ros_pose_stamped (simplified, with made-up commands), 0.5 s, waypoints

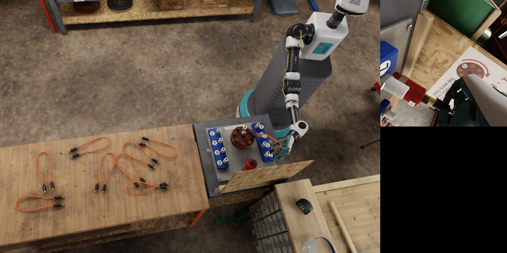R 754 -339 999, 18 -98 -10, 98 18 1, 2, tips 18 36 105, 18 60 108, 6 45 63, -10 42 56, -22 42 51. Base. Camera 1358 -888 2387, -45 6 -89, -5 99 10
pose: {position: {x: 0.7539, y: -0.3393, z: 0.9993}, orientation: {x: 0.479, y: 0.568, z: -0.425, w: 0.517}}
gripper: {position: 0.0017}
thumb: {thumb_x: 0.0181, thumb_y: 0.0360, thumb_z: 0.1052}
index: {index_x: 0.0181, index_y: 0.0602, index_z: 0.1077}
middle: {middle_x: 0.0064, middle_y: 0.0452, middle_z: 0.0629}
ring: {ring_x: -0.0101, ring_y: 0.0424, ring_z: 0.0560}
little: {little_x: -0.0221, little_y: 0.0416, little_z: 0.0508}
base: {forward: 0.0000, left: 0.0000, turn_left: 0.000}

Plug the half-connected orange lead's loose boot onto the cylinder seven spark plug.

pose: {position: {x: 0.7382, y: -0.3358, z: 0.9822}, orientation: {x: 0.482, y: 0.505, z: -0.406, w: 0.589}}
gripper: {position: 0.0000}
thumb: {thumb_x: 0.0219, thumb_y: 0.0637, thumb_z: 0.0843}
index: {index_x: 0.0261, index_y: 0.0292, index_z: 0.0818}
middle: {middle_x: 0.0064, middle_y: 0.0444, middle_z: 0.0625}
ring: {ring_x: -0.0106, ring_y: 0.0419, ring_z: 0.0566}
little: {little_x: -0.0217, little_y: 0.0417, little_z: 0.0510}
